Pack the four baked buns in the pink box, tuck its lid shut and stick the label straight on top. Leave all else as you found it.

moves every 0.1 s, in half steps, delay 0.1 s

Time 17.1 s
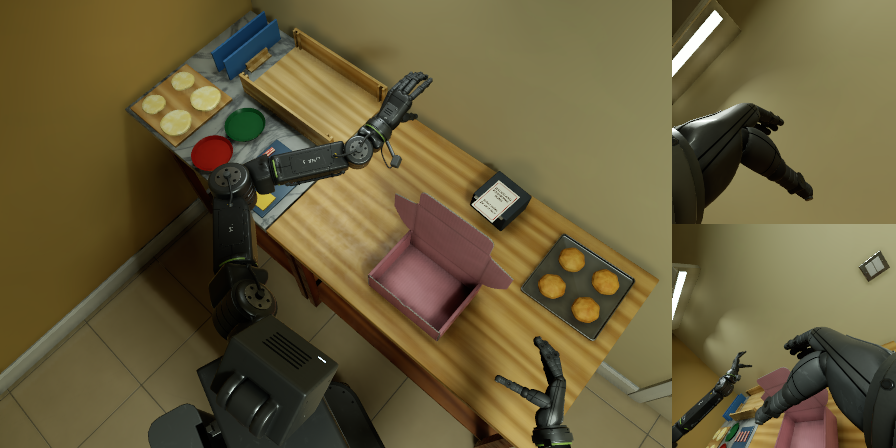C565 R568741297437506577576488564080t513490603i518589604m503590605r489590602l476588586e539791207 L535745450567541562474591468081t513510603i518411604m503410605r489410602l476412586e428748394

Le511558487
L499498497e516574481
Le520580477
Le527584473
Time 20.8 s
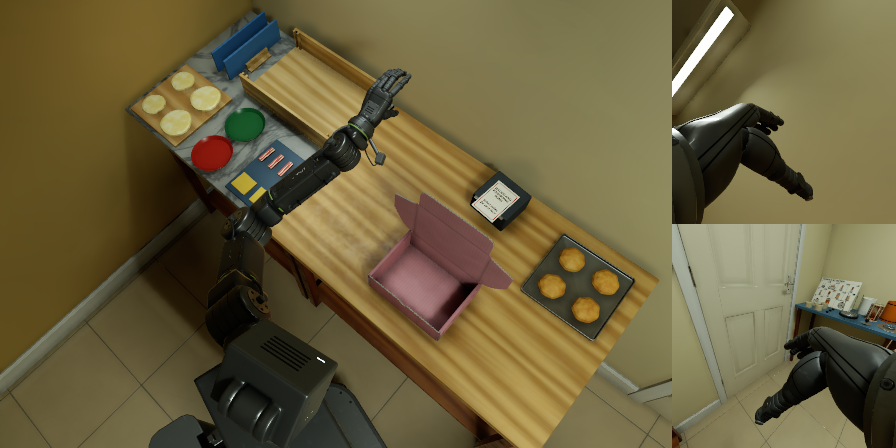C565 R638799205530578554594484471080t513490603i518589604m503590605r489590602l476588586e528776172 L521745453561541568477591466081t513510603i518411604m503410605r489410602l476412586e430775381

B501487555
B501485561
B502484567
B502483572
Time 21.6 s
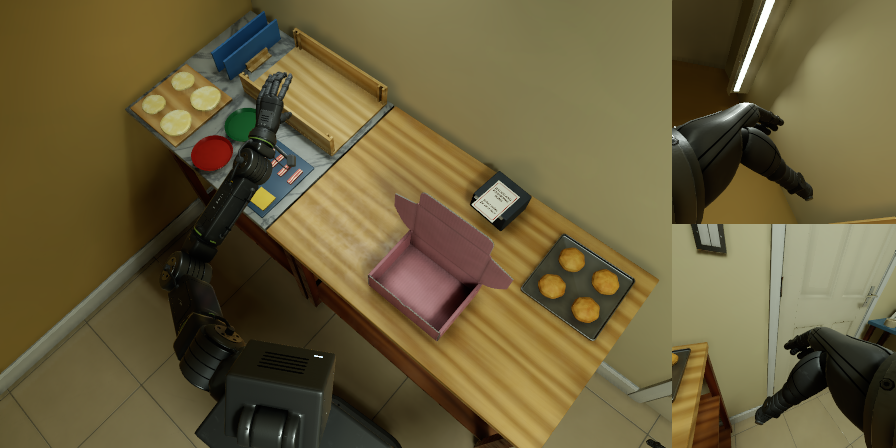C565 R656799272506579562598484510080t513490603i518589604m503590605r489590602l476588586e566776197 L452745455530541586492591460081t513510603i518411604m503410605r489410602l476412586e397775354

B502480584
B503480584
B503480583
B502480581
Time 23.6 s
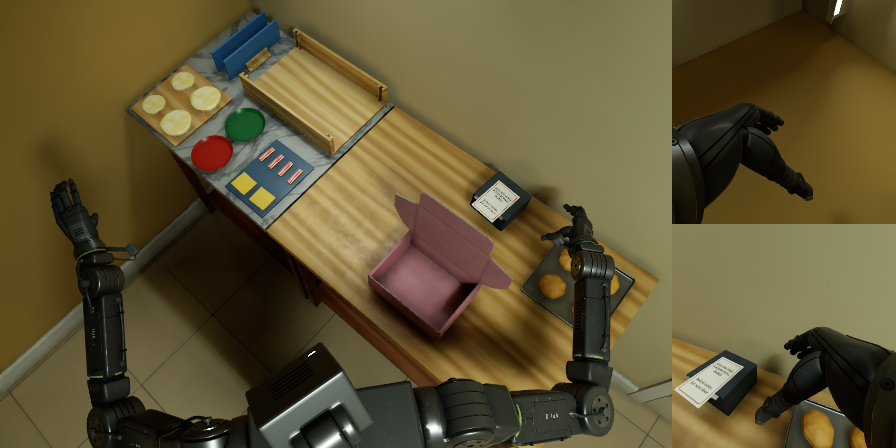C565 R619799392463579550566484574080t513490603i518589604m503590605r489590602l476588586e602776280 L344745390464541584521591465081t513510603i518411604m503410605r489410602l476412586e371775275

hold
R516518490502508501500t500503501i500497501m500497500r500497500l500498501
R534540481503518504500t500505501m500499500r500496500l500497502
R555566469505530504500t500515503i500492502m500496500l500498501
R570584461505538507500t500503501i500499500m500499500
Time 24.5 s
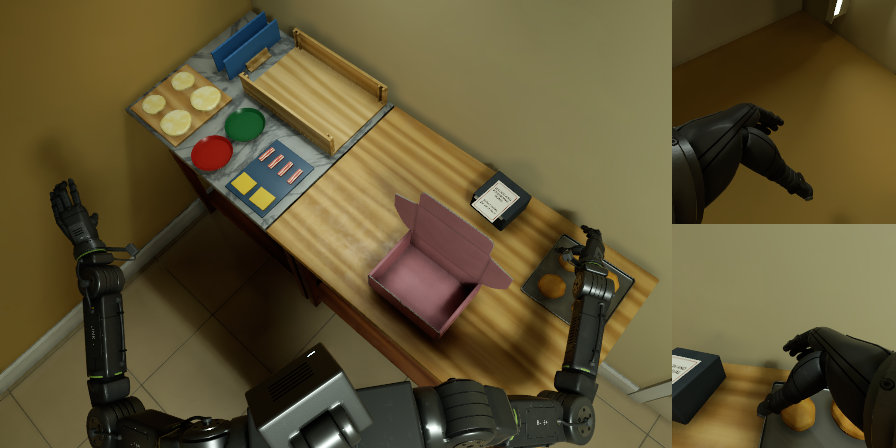C565 R635817384475574562584485552079t513494604i518586605m503586605r490586602l477583588e594786277 L344745390464541584521591465081t513510603i518411604m503410605r489410602l476412586e371775275

R535544479
hold
R507508495
hold
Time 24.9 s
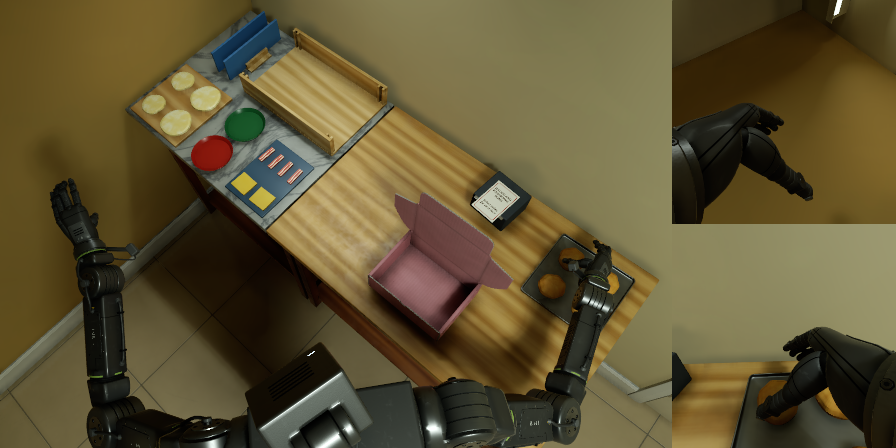C565 R641824381480573566590486542080t513493604i518586605m503586605r490586602l477583588e591789278 L344745390464541584521591465081t513510603i518411604m503410605r489410602l476412586e371775275

R501500498
hold
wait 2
R499496497
hold
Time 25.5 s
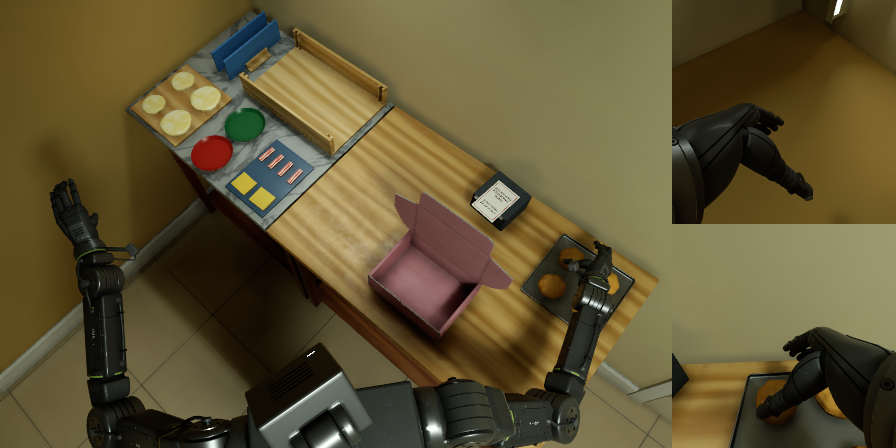C565 R641825381481573566590486542080t513493604i518586605m503586605r490586602l477583588e591789278 L344745390464541584521591465081t513510603i518411604m503410605r489410602l476412586e371775275

hold
hold
R500510500495500497500
R498522504487498496500
R498538508477496493500
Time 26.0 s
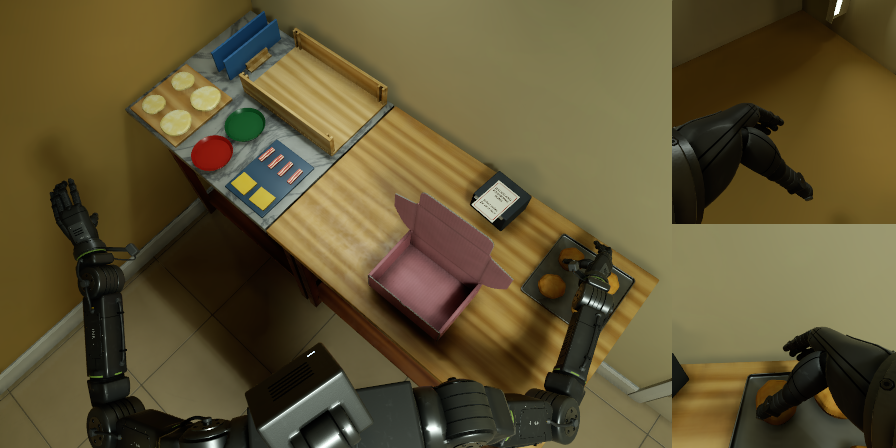C565 R641825381481574565590486542080t513493604i518586605m503586605r490586602l477583588e591789279 L344745390464541584521591465081t513510603i518411604m503410605r489410602l476412586e371775275

R497550510471496491500
R497556512473496491500
R497554510478496491500
R498546508
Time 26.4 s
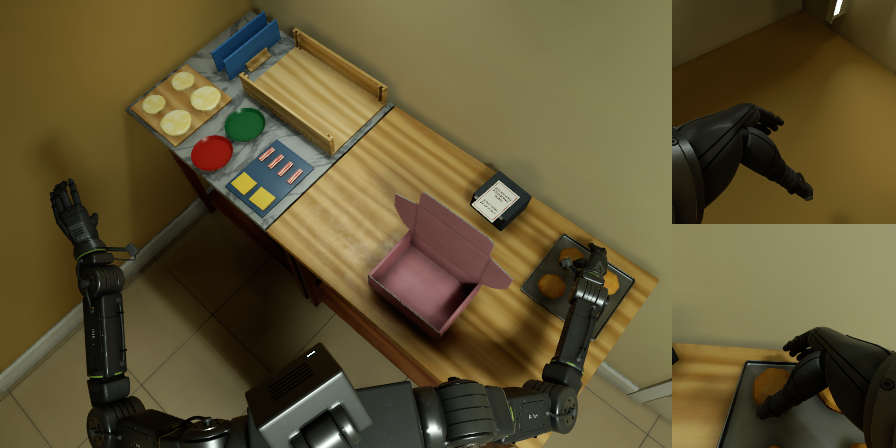C565 R641833383483582554588488545080t513493604i518586605m503586605r490586602l477583588e591788283 L344745390464541584521591465081t513510603i518411604m503410605r489410602l476412586e371775275

R497538505492498498500t500504500i500498500m500497500r500497500l500497502
R498526504t500510500i500493500m500492500r500492500l500495502
R499514502t500511500i500489500m500488500r500489500
Rt500504500i500499500m500499500r500495500
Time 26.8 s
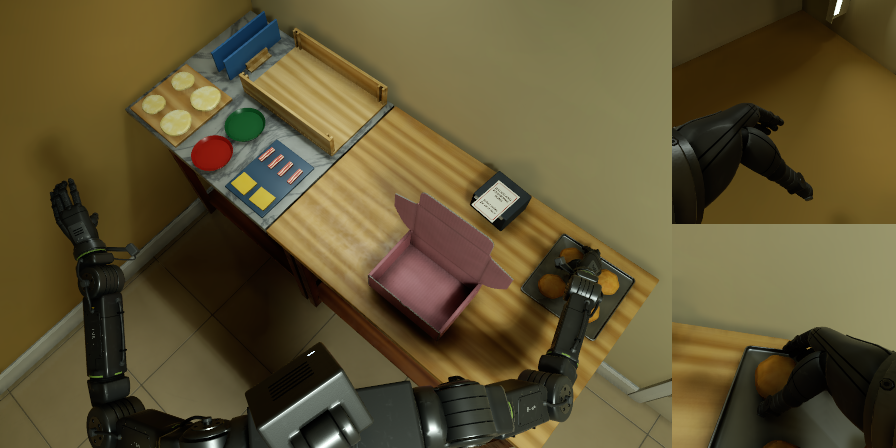C565 R640840384484586549587489547072t513498605i518582606m503583605r490583602l477580590e590788288 L344745390464541584521591465081t513510603i518411604m503410605r489410602l476412586e371775275

Rt500507500i500497500m500498500r500494500l500496502
Rt500502500i500497500m500497500r500498500l500497501
Ri500497500
R499500497t500501500i500501500m500499500r500498500l500499500
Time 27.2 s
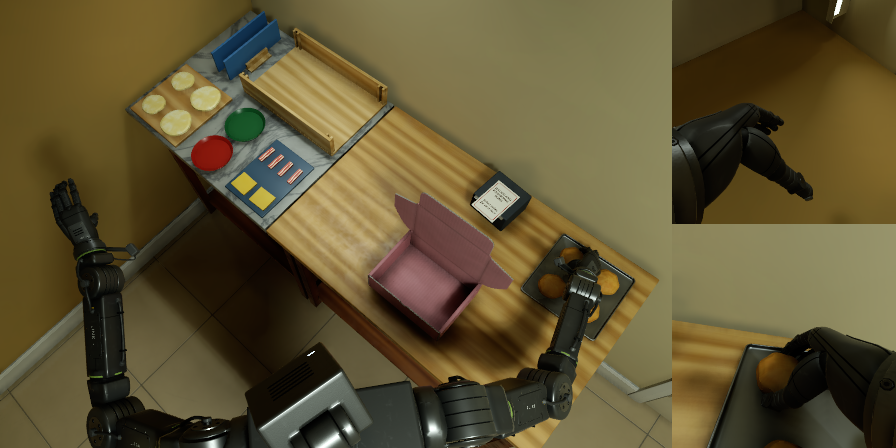C565 R640841384484586549587489548059t513505604i518576606m503577605r490575602l477576591e590788289 L344745390464541584521591465081t513510603i518411604m503410605r489410602l476412586e371775275

Rt500507500i500499500m500499500r500497500l500498500
Rt500508500
hold
Rt500505500i500498500m500498500r500497500l500499500
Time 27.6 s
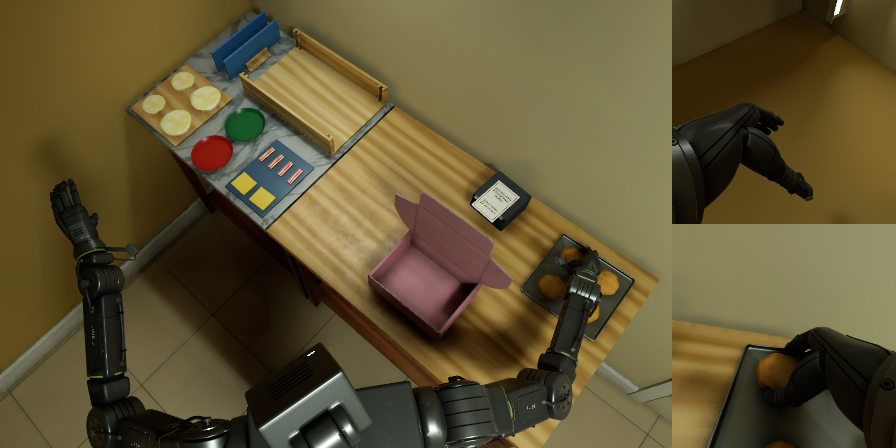C565 R640841384484586549587489548053t513509605i518575606m503576605r490573602l477573591e590788289 L344745390464541584521591465081t513510603i518411604m503410605r489410602l476412586e371775275

Rt500503500l500498500
Rt500501500r500497500
Rm500498500r499497500
Rl500499500
Rt499500500
R499502497
R499486497
R500460496
R494428486r500498500
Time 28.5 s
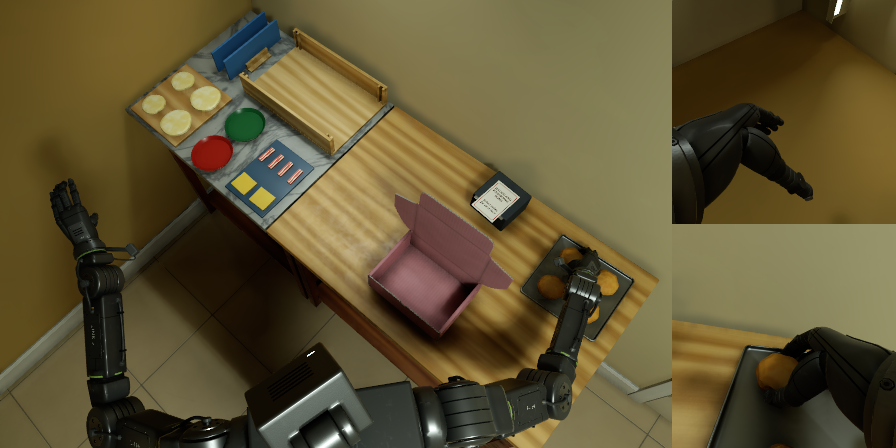C565 R640841384484586548587489548052t512510605i518574606m503574605r489571602l477570591e590788289 L344745390464541584521591465081t513510603i518411604m503410605r489410602l476412586e371775275

R482404469502496501500
R456404448504492502500i500501500
R428424428504488502500
R407448413505484504500t501500500
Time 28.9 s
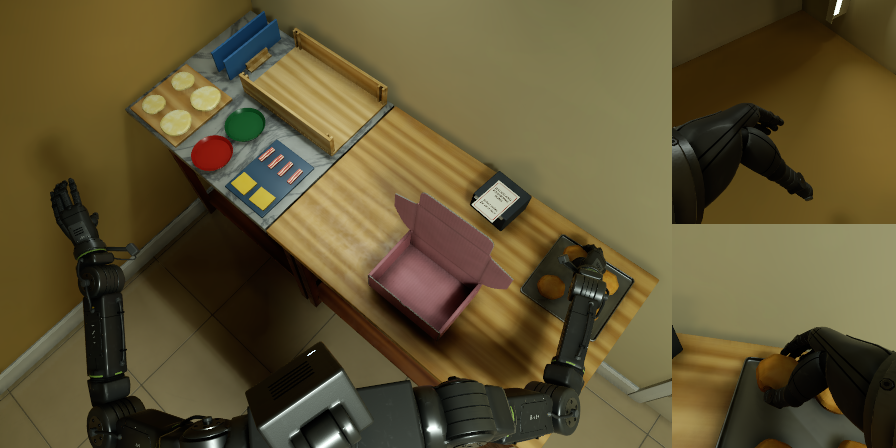C565 R638828380483586549587489549052t512510605i518574606m503574605r489569602l477570591e592788279 L344745390464541584521591465081t513510603i518411604m503410605r489410602l476412586e371775275

R395462405505482504500
R391466403506480505500e473498376
R390468402506480505500t500501500
R390470402505480507500
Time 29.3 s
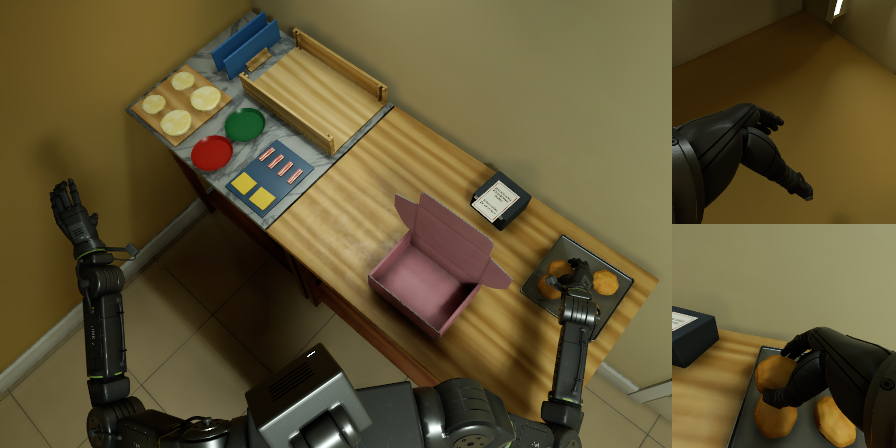C565 R620820364477584549582489557053t513509605i518575606m503574605r489569602l477570591e587789255 L344745390464541584521591465081t513510603i518411604m503410605r489410602l476412586e371775275

R390470402504480506500
R388472406504478506500
R383472412505476507500
R377474425507472508500
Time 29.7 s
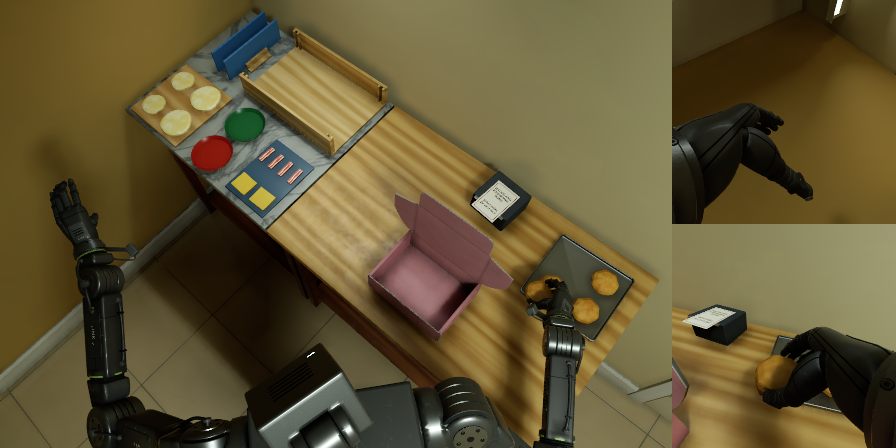C565 R604815350470582548576490564053t513509605i518575606m503574605r489569602l477570591e582788241 L344745390464541584521591465081t513510603i518411604m503410605r489410602l476412586e371775275

R369478441509468509500
R364484465508464511500
R359490492510460512500
R362496520510458512500e518498513
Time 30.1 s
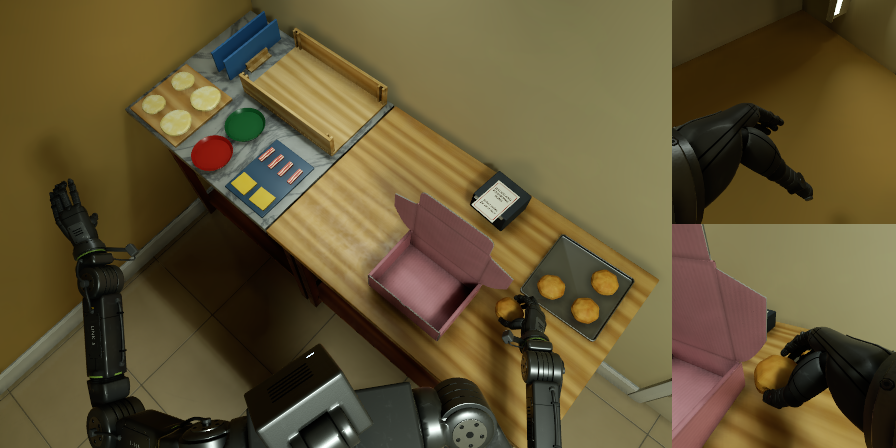C565 R583812340460579546565490575053t513509605i518575606m503574605r489569602l477570591e575783228 L344745390464541584521591465081t513510603i518411604m503410605r489410602l476412586e371775275

R367502545512456512500e534514545
R373508565512456512500
R381514580512456512500
R385514591510456512500
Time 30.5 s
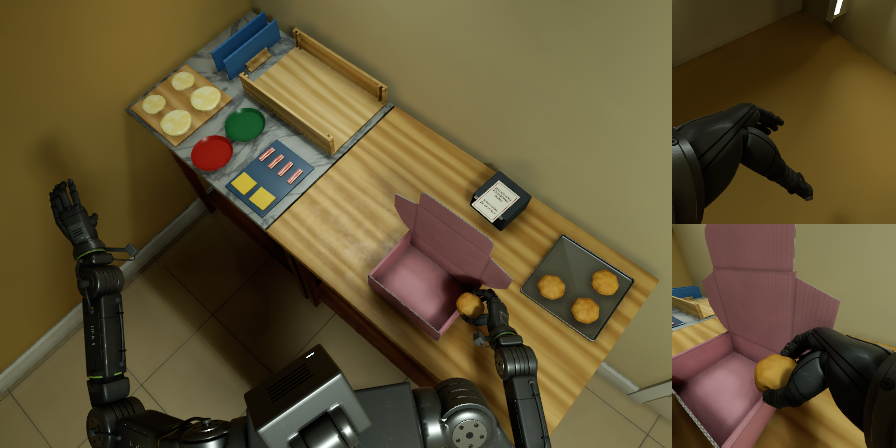C565 R561811345445574539547488588053t513509605i518575606m503574605r489569602l477570591e579784232 L344745390464541584521591465081t513510603i518411604m503410605r489410602l476412586e371775275

R388516597510456512500
R390516598510456512500
R392516599513456511500
R401514590511460510500
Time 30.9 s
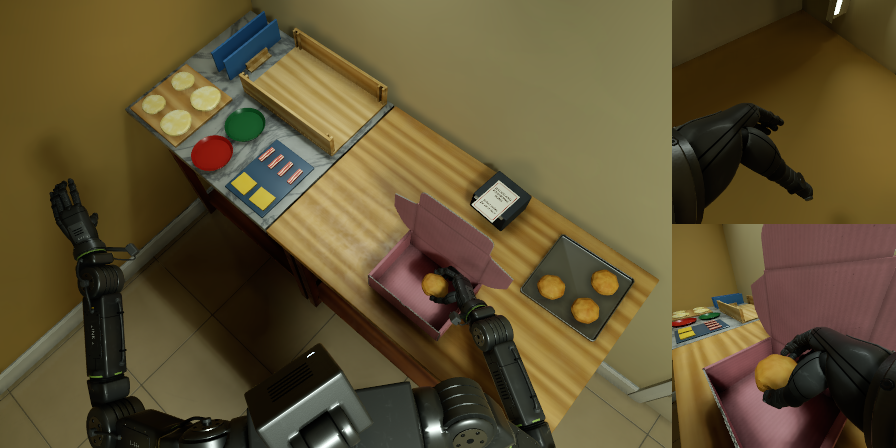C565 R539814362431567526522485596053t513509605i518575606m503574605r489569602l477570591e586792259 L344745390464541584521591465081t513510603i518411604m503410605r489410602l476412586e371775275

R416510577510466507500
R440506555506476505500
R467504531
hold
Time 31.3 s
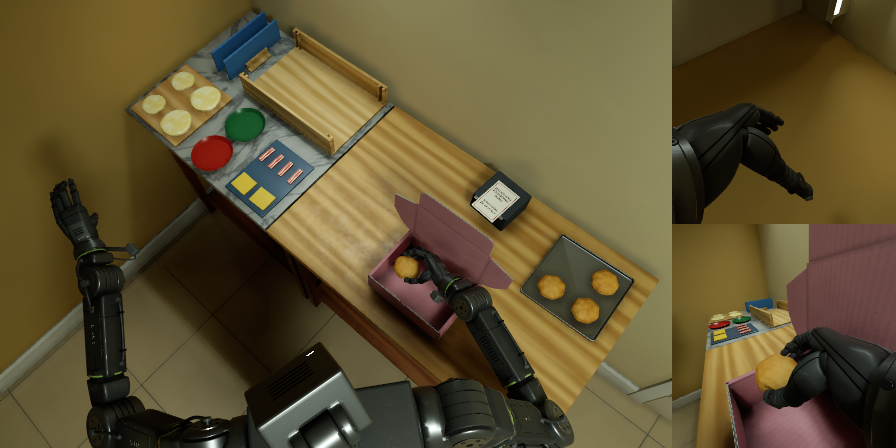C565 R526816372425564516506482598053t513509605i518575606m503574605r489569602l477570591e588792273 L344745390464541584521591465081t513510603i518411604m503410605r489410602l476412586e371775275

R498500504
hold
hold
hold
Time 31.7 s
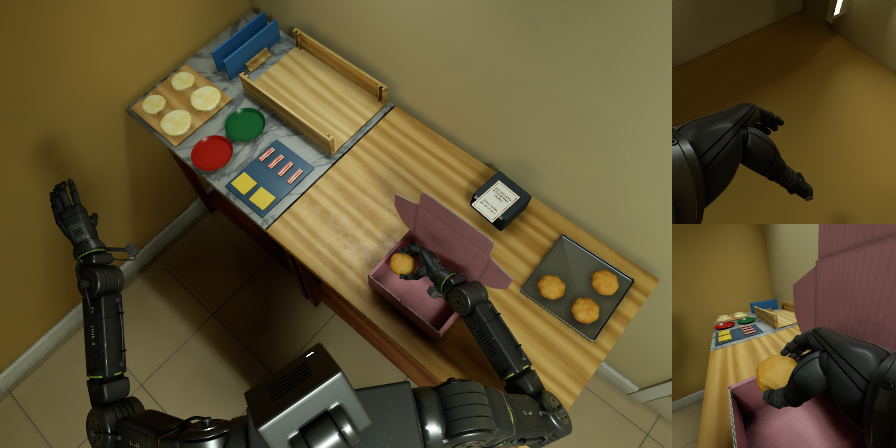C565 R524816374424563515504481598053t513509605i518575606m503574605r489569602l477570591e587792276 L344745390464541584521591465081t513510603i518411604m503410605r489410602l476412586e371775275

hold
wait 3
R498518495499496493500
R494540488496492485500
R489568481493486474500
